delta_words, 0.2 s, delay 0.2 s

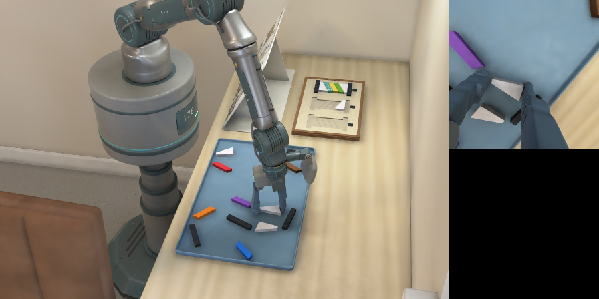R 98 1190 1216, 11 99 2, 99 -11 8, 61. Base. Camera 1992, -3 63 78, 100 5 0

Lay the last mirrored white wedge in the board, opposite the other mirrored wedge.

R right 1 down 1 close 11 B500500500
